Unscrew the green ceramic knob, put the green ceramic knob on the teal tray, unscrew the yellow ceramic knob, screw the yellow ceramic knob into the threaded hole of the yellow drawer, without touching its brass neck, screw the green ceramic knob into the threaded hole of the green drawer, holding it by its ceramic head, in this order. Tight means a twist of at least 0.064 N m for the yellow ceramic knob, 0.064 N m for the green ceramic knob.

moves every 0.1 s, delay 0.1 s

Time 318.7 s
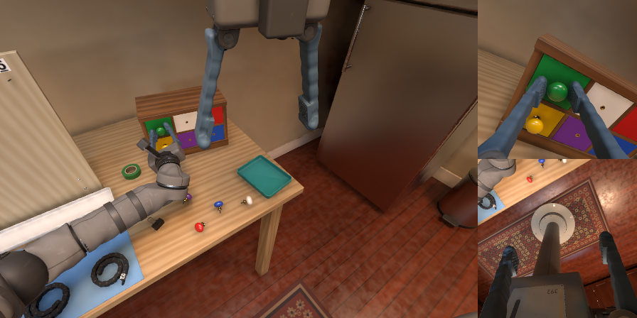C544 R507546307500600500596500527124e587503317 L435619406465502594584457532034e403608282

L500500499524500438500e517524485
L500500499524500439500e519524485
L500500499524500439500e520522485
L500500500524500439500e523521486
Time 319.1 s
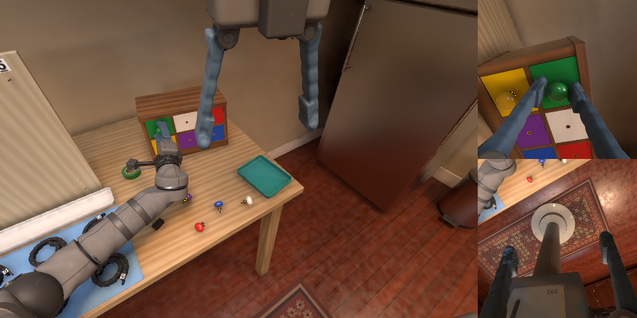C544 R507546307500600500596500527124e587503317 L435619406466500594517402507034e411619275

L500500500523500438500e525520487
L500500500523500438500e526519487
L500500499522500442500e526517488
L500500499516499460500e519511492
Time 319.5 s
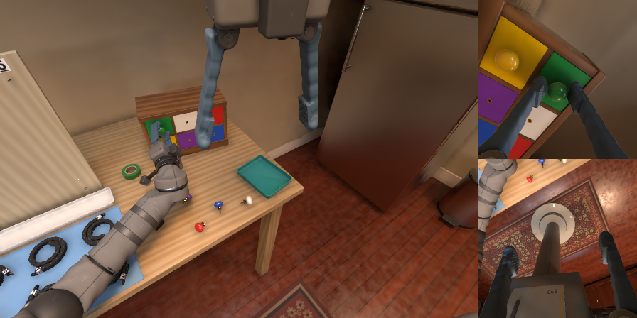C544 R507546307500600500596500527124e587503317 L435619406466500594443420479034e420626270

hold
hold
L500500500500500500485
hold
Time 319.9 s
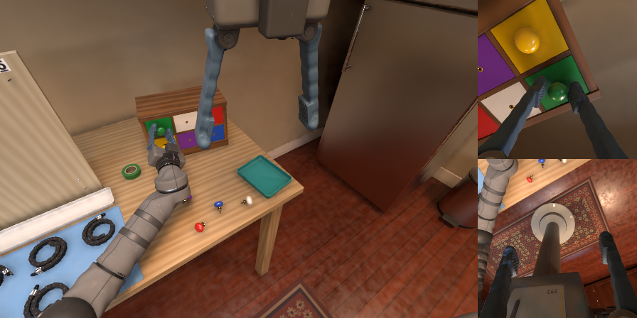C544 R507546307500600500596500527124e587503317 L435619406465499594425440472034e422627270

hold
hold
hold
hold
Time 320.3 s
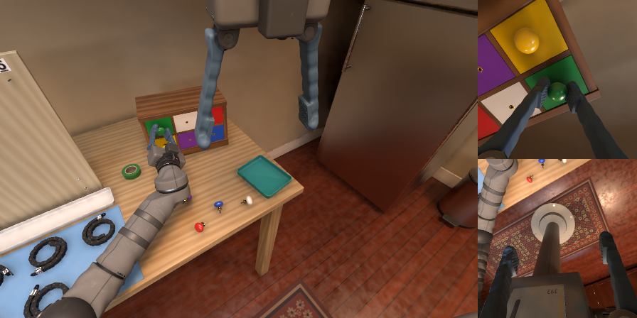C544 R507546307500600500596500527124e587503317 L435619406465499594426439472024e422627270

hold
L500500500500500500493
hold
hold
L500500501492500521500
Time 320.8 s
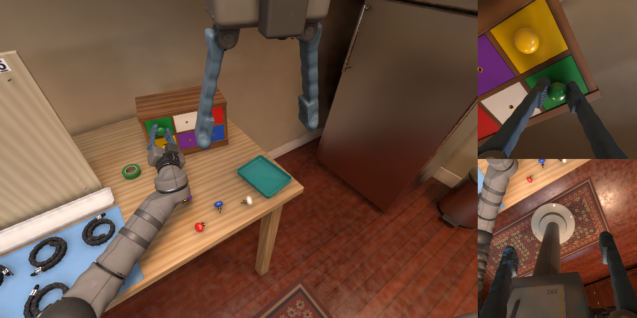C544 R507546307500600500596500527124e587503317 L435619406465499594426439472024e422627270

L500500501484500543500
L500500501478500558500
L500500501477500561500e473480514
L500500501477501562504e473478515
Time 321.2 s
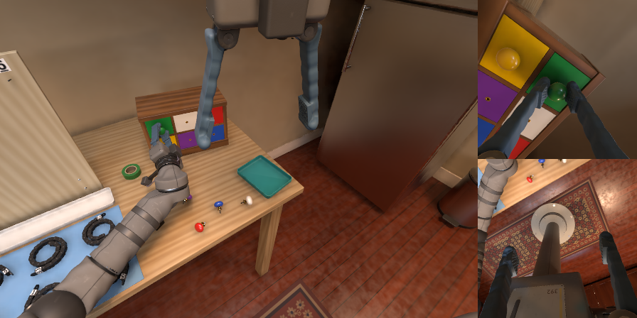C544 R507546307500600500596500527124e587503317 L435619406465500594475404490024e415623273

L500501501476501562500e475477516
L501501501476500562500e479476516
L501501501477500562500
L500501501477501562500
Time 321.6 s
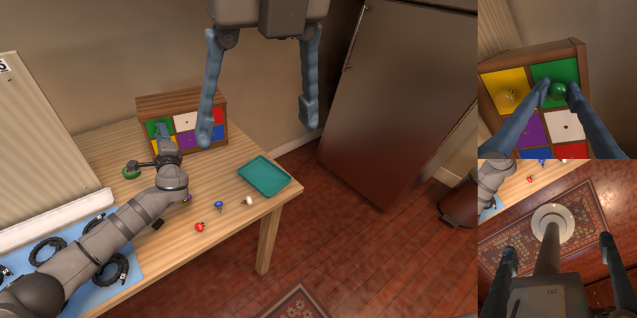C544 R507546307500600500596500526124e587503317 L435619406465501594549415519024e407614279

L500501501476501562500
L500501501476500562500
L500501501476500562500e490473517
L500502501477500562500e491471518
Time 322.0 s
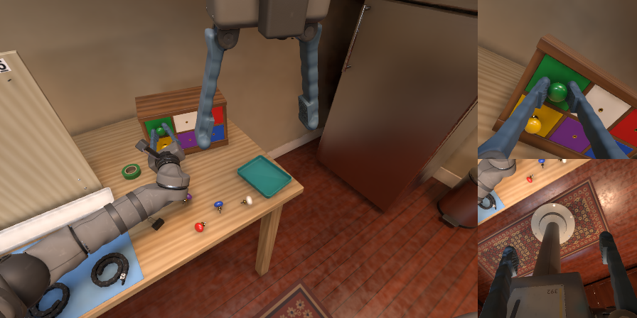C544 R507546307500600500596500527124e587503317 L435619406465501594590471534024e404608282

L500502501476500562500
L500502501476500562500
L500502501476500561500
L500501501476500561500
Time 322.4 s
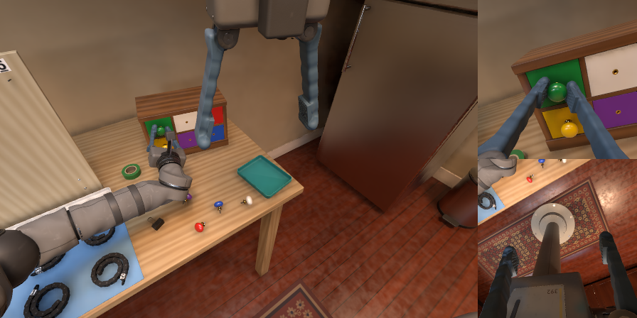C544 R507546307500600500596500527124e587503317 L435619406464501593580551531024e401598288

L500501501476500562500e500470516
L499501501476500562500e501468517
L499501501476500562500
L499501501476500561500
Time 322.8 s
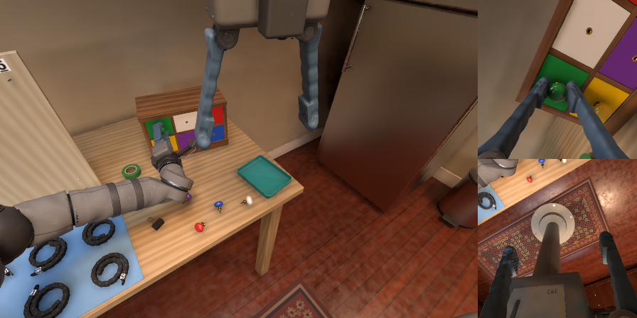C544 R507546307500600500596500527124e587503317 L435619406463500593509599504024e401585295

L499501501476500561500
L500501501476500562500
L499501501478500559500e511470514
L499500501484500542500
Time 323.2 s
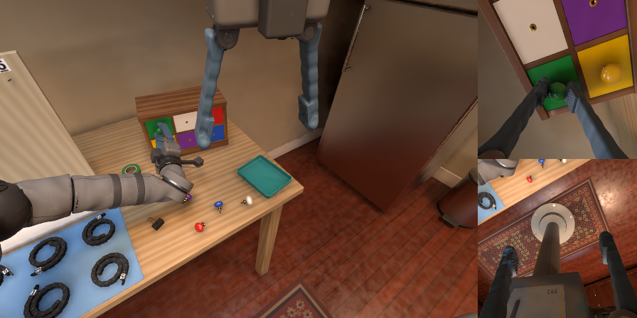C544 R507546307500600500596500527124e587503317 L435619406464499593438575477024e404575300

L499500501491500522510
hold
hold
hold
